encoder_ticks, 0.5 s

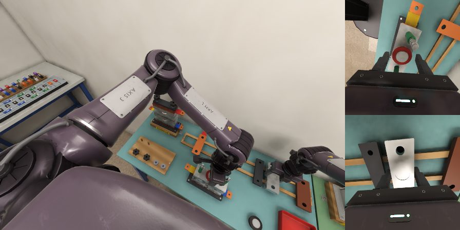R joints 76 34 -125 55 -47 12 -60, 545 -346 33, 1 0 -100, 0 -100 0, 56. L joints 94 1 -118 102 -63 -2 113, 349 -39 167, 1 1 -100, 97 23 1, 67. Torso joints 873. Base. Camera 124 34 779, 56 31 -77, 48 -88 0
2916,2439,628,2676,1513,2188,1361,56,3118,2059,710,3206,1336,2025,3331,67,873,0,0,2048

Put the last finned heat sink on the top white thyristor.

3005,2516,671,2823,1420,2138,1459,46,3156,2134,760,3217,1288,2072,3431,57,873,0,0,2048
